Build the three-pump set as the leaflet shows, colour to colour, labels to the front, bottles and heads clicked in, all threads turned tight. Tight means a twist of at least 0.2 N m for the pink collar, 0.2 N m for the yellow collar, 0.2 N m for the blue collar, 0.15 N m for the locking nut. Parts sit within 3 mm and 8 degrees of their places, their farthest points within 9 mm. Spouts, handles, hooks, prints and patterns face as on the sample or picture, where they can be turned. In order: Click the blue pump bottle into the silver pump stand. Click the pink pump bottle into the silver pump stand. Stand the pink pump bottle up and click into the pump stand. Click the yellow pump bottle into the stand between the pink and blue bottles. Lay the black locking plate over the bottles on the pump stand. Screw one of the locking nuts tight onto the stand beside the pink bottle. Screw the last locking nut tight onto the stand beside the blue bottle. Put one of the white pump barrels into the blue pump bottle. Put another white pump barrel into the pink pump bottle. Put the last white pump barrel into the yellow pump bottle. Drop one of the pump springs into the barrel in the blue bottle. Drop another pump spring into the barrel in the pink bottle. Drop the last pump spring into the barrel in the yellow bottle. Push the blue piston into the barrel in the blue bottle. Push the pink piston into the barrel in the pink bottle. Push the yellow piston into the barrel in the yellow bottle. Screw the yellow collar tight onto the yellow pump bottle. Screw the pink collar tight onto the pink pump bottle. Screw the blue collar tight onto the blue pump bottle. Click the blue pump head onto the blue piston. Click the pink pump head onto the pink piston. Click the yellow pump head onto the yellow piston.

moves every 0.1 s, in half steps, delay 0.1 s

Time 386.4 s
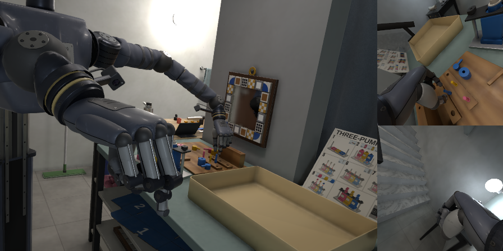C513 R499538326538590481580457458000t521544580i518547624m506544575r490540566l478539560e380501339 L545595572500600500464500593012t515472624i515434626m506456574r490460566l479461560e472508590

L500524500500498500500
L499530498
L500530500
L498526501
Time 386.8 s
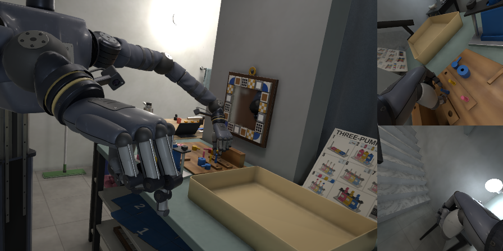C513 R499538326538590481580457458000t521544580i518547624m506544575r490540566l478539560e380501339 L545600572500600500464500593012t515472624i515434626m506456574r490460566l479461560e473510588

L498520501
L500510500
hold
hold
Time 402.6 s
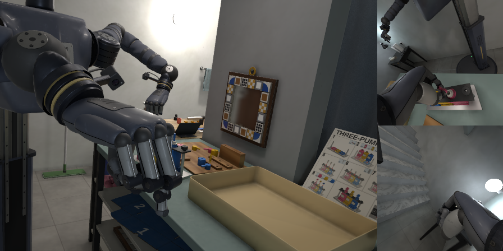C513 R499538326538590481580457458000t521544580i518547624m506544575r490540566l478539560e380501339 L471567554500600500533500594000t515462624i516444625m507455563r490458556l478458551e417485601

hold
hold
L504508503493500504500
L505516504486500507500
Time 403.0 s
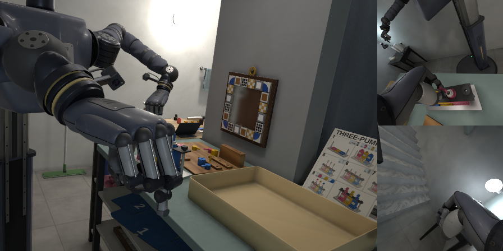C513 R499538326538590481580457458000t521544580i518547624m506544575r490540566l478539560e380500339 L471568554500600500533500594000t515462624i516444625m507455563r490458556l478458551e418485601

L505518504489500506500
L503516501
L500514500
L499512498
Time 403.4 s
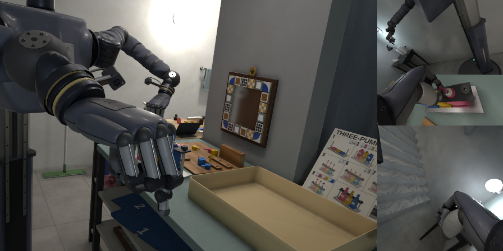C513 R499538326538590481580457458000t521544580i518547624m506544575r490540566l478539560e380501339 L472571554496600493533508594000t515462624i516444625m507455563r490458556l478458551e421488602

hold
L500502500
hold
hold
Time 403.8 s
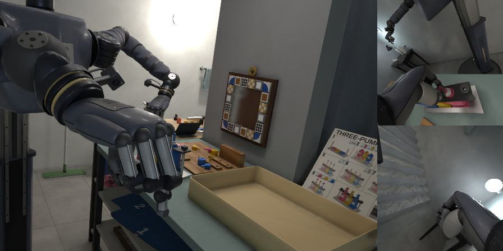C513 R499538326538590481580457458000t521544580i518547624m506544575r490540566l478539560e380500339 L472573554496600493533508594000t515462624i516444625m507455563r490458556l478458551e422488602

L500504500
L500510500t502490497r500499500
L500512500
L501514502
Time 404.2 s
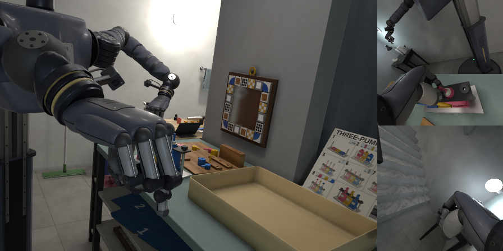C513 R499538326538590481580457458000t521544580i518547624m506544575r490540566l478539560e380500339 L471574554496600493533508594000t515462624i516444625m507455563r490457556l478458551e422488602

L499514503
L499516503
hold
hold
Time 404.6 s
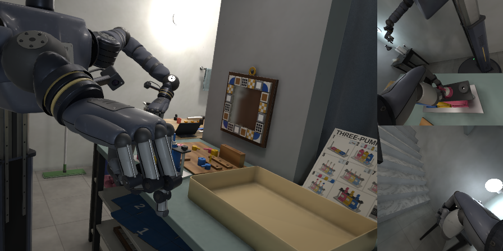C513 R499538326538590481580457458000t521544580i518547624m506544575r490540566l478539560e380500339 L471575554496600493533508594000t515462624i516444625m507455563r490457556l478458551e423489602

Lt501493498i501508497
Lt500498499i500503499
Lt500501500i500499500
Lt500502500i500498500
Lt500503500i500497500
Lt500505500i499495500
Lt500507501i499493501m500501505r500502503l501502503
Lt500508501i499492501m500501504r500503504l500501503
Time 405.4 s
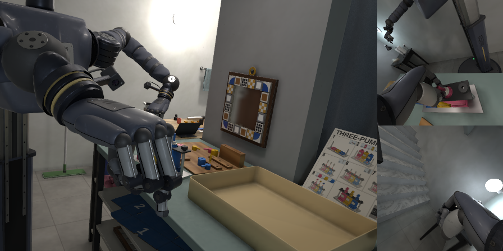C513 R499539326538590481580457458000t521544580i518547624m506544575r490540566l478539560e380501339 L471576554496600493533508594001t515464623i516442624m507455563r490457556l478458551e423489602

L500500500t500505501i499493501m500501508r500501505l500501504
L499484498t500501500r500501503
L499466498504500498500i500501500m499499504l501502504
L500448500507500496500m499500502r500500502
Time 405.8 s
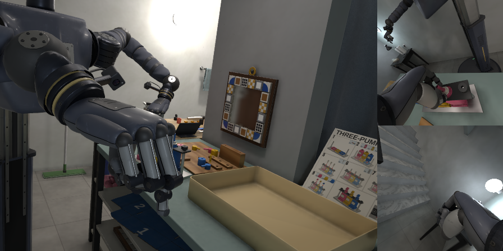C513 R499538326538590481580457458000t521544580i518547624m506544575r490540566l478539560e380501339 L472576554496600493533508594011t515471624i515434626m507457570r490459561l478459555e422488602

L499440503511500494500i500503500m500500502r500500502l501501503
L502458512509500495500m500500502r500500502
L505484522r500500502
L505498518r500500502l500500501
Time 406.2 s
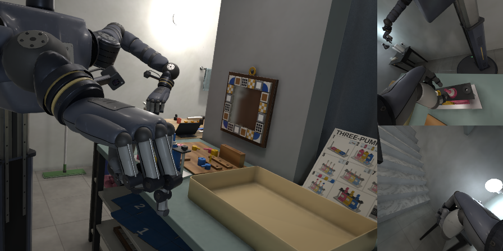C513 R499538326538590481580457458000t521544580i518547624m506544575r490540566l478539560e380500339 L472564555500600500533500594009t515471624i515436626m506457573r490460564l479461559e417484601

L504502507500500500500m500500501r500500502
hold
L499500498
hold
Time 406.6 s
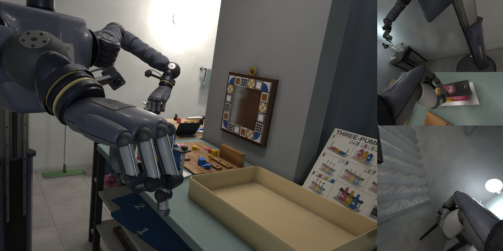C513 R499538326538590481580457458000t521544580i518547624m506544575r490540566l478539560e380500339 L473564558500600500533500594009t515471624i515436626m506457574r490460566l478461560e416484601

hold
L502504495
L504508491
L503510494
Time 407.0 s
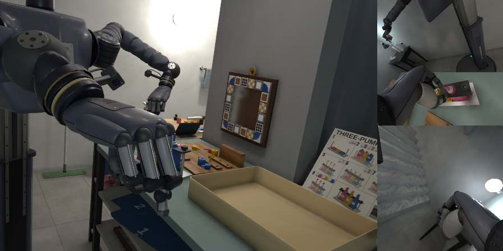C513 R499538326538590481580457458000t521544580i518547624m506544575r490540566l478539560e380500339 L472564557500600500533500594009t515471624i515436626m506457574r490460566l478461560e417485601

L500512500
L496512505
L495510507
L497512504
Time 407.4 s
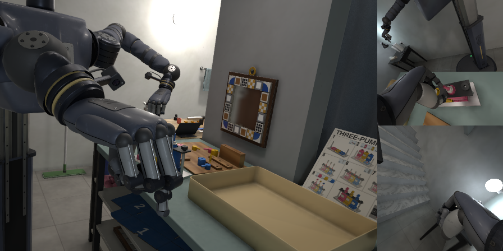C513 R499538326538590481580457458000t521544580i518547624m506544575r490540566l478539560e380501339 L473567556500600500533500594009t515471624i515436626m506457574r490460566l478461560e418485601

L498514501
L500512500
hold
Li500498500
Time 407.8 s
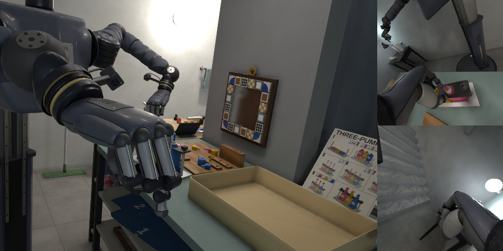C513 R498538326538590481580457458000t521544580i518547624m506544575r490540566l478539560e380500339 L472568557500600500533500594008t515471624i515438625m506457574r490460566l478461560e418485601

hold
Li500497501
hold
Lt500502500i499495501
Li499494501
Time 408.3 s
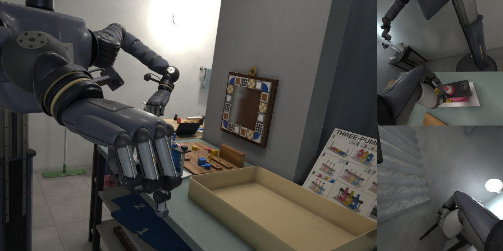C513 R499539326538590481580457458000t521544580i518547624m506544575r490540566l478539560e380501339 L472568557500600499533501594009t515471624i516437625m506456575r490460566l478461560e418485601

L499506503i499494501
L499494503i499494501
L505482502
L527484504502498499500
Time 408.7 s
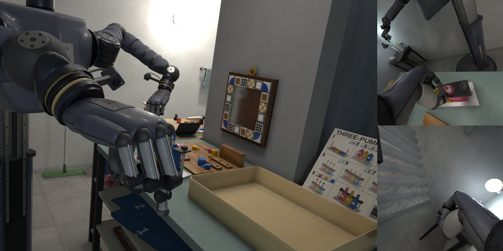C513 R499538326538590481580457458000t521544580i518547624m506544575r490540566l478539560e380501339 L472567557500600500533500594013t515472624i515432626m506456575r490460566l478461560e418485601

L553496506500496500500i500502500
L575516510500490500500
L591534514500484500500
L593540514500482500500
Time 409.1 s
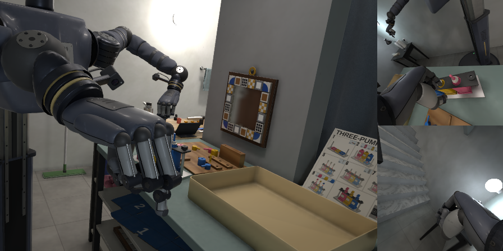C513 R499538326538590481580457458000t521544580i518547624m506544575r490540566l478539560e380500339 L485568559500600500528500596013t515472624i515433626m506457574r490460566l478461560e425488602

L592540515500482500500
L591540514501482497500
L591540514501482497500
L592540513502482499500
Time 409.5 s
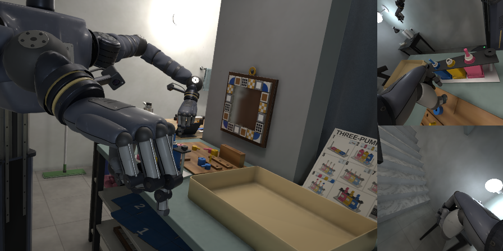C513 R499538326538590481580457458000t521544580i518547624m506544575r490540566l478539560e380500339 L505577562500600500515500599013t515473624i515433626m506457574r490460566l478461560e442494602

L593540514502482499500
L592540515501482497500
L589540514499482498500
L581538512500486500500
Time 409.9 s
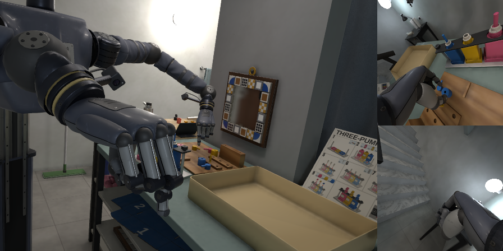C513 R499538326538590481580457458000t521544580i518547624m506544575r490540566l478539560e380500339 L525586565500600500501500600013t515473624i515433626m506457574r490460566l478461560e458501597

L568538509502490499500
L541534506
L518528504
L504516503
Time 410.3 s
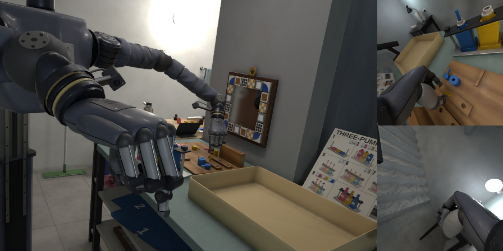C513 R499539326538590481580457458000t521544580i518547624m506544575r490540566l478539560e380500339 L538594567500600500495500600013t515473624i515433626m506457574r490460566l478461560e471507590

hold
hold
hold
hold
L501512502
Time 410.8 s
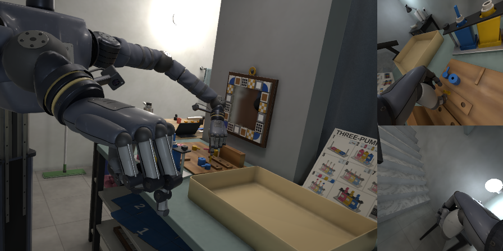C513 R499538326538590481580457458000t521544580i518547624m506544575r490540566l478539560e380500339 L538595567500600500495500600013t515473624i515433626m506457574r490460566l478461560e472508589

L501524502
L500532500
L500530500
L500526500
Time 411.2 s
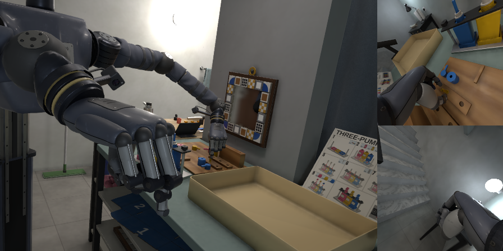C513 R499538326538590481580457458000t521544580i518547624m506544575r490540566l478539560e380500339 L538599567500600500495500600013t515473624i515433626m506457574r490460566l478461560e474510588

L500520500
hold
L500502500
Li500501499
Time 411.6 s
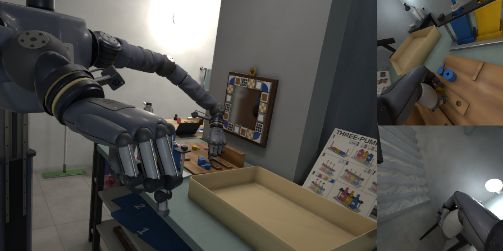C513 R499538326538590481580457458000t521544580i518547624m506544575r490540566l478539560e380500339 L538604567500600500495500600013t515473624i515433626m506457574r490460566l478461560e476512586

hold
Lt500497500i500505500
Lt500496500i500503500
Lt500496500i500504500
Lt500496500i501505500
Lt500496500
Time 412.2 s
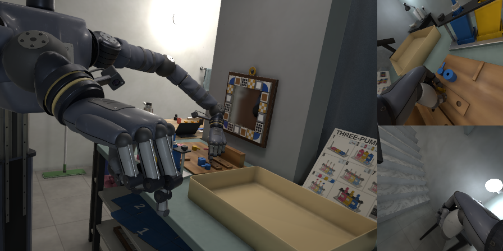C513 R499538326538590481580457458000t521544580i518547624m506544575r490540566l478539560e380501339 L538604567500600500495500600007t515469624i515437625m506457574r490460566l478461560e476512586

Li500505500
Lt500496500i500505500
Lt500496500i500505500
Lt500496500
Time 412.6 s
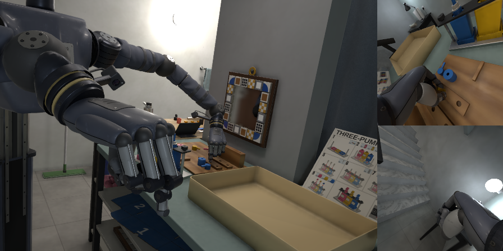C513 R499538326538590481580457458000t521544580i518547624m506544575r490540566l478539560e380501339 L538604567500600500495500600000t515465624i516442626m506457574r490460566l478461560e476512586

Lt500498499i501504498
Lt501494498i502508497m500500498r500500498l501500498
Lt501490496i502512495m500500497r500500497
L500498500t501489496m500500497r500500497l501500497
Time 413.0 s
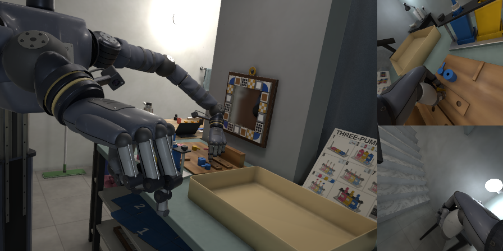C513 R499538326538590481580457458000t521544580i518547624m506544575r490540566l478539560e380501339 L538604567500600500495500600000t515464624i516444625m506457574r490460566l479461559e476512586

L500484500m500500497r500500497
L497466499m500500497r500500497l501500497
L486446494m500500497r500500497
L468432487m500500497r500500497l500499498
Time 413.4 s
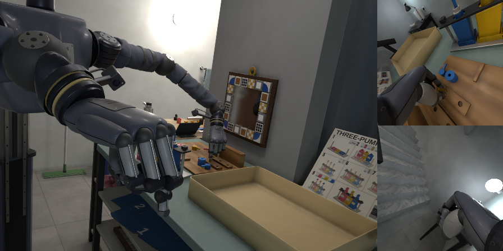C513 R499538326538590481580457458000t521544580i518547624m506544575r490540566l478539560e380501339 L538600567500600500495500600000t515463624i516445625m506456570r490460562l479461556e474510588

L444432475m500500497r500499497l500500498
L421440465498498501500
L411446459m500500497r500499498l500499498e412466539
L408450458
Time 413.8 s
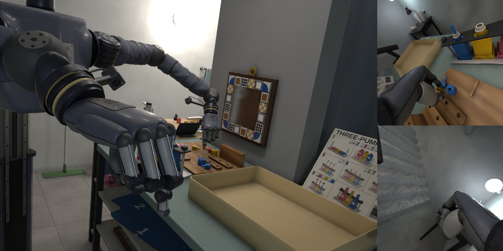C513 R499538326538590481580457458000t521544580i518547624m506544575r490540566l478539560e380501339 L529588563501600500495500600000t515463624i516445625m506456567r490460559l479461553e460501596

L408454458
L408454458498498501500m500499498r499499499l500499499
L408454458
L408454458
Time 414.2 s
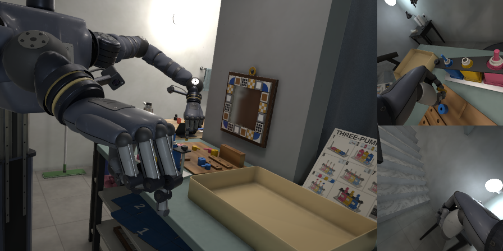C513 R499538326538590481580457458000t521544580i518547624m506544575r490540566l478539560e380501339 L507576553501600500493500600000t515463624i516445625m506456564r490459557l478459552e442494602

L413458460501500502500t502489497r500498499
L422466464
L444486475
L470504486
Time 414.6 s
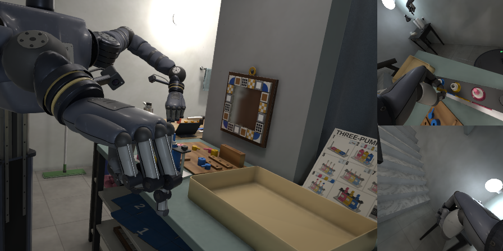C513 R499538326538590481580457458000t521544580i518547624m506544575r490540566l478539560e380501339 L488567545501600501493499600000t515463624i516445625m507455563r490457556l478459551e426487602

L488510495
L499506498498500501500
hold
L500500500
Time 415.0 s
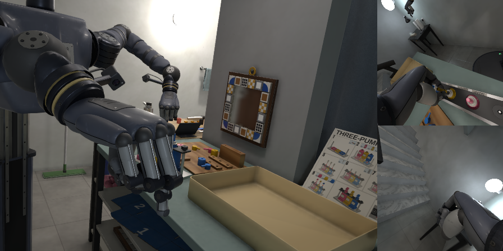C513 R499538326538590481580457458000t521544580i518547624m506544575r490540566l478539560e380501339 L484568543500600500493500600000t515463624i516445625m507455563r490457556l478459551e424486602

hold
hold
L501512502
L501524502498500501500
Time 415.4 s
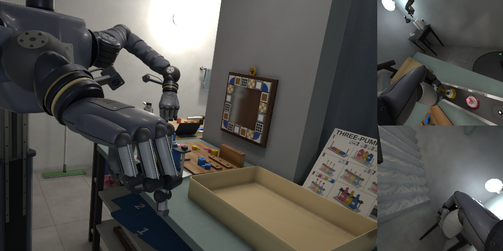C513 R499538326538590481580457458000t521544580i518547624m506544575r490540566l478539560e380501339 L484568543500600500493500600000t515463624i516445625m507455563r490457556l478459551e424486602

L501524502
L500518500
L500510500
hold
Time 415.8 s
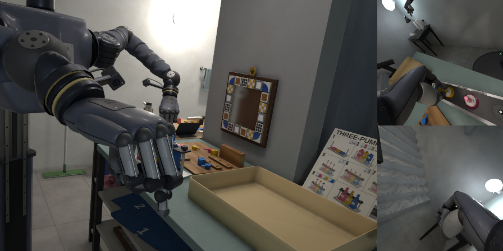C513 R499538326538590481580457458000t521544580i518547624m506544575r490540566l478539560e380501339 L484572543500600499493501600000t515463624i516445625m507455563r490457556l478459551e426487602

L500500500
hold
hold
L500504500
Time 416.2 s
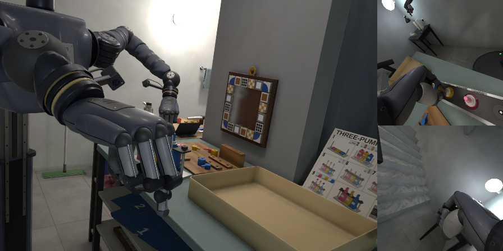C513 R499538326538590481580457458000t521544580i518547624m506544575r490540566l478539560e380501339 L484573543500600499493501600000t515463624i516445625m507455563r490457556l478459551e426487602

L500510500
L500512500
L501514502
L501516502
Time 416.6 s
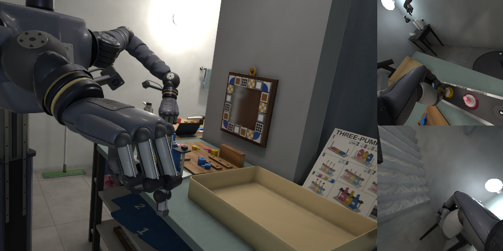C513 R499538326538590481580457458000t521544580i518547624m506544575r490540566l478539560e380501339 L484574543500600499493501600000t515463624i516445625m507455563r490457556l478459551e427487602

L501516502
hold
Li501509497l500499500
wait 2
Lt501494498i501505498
Lt500501500i500501500l500501500
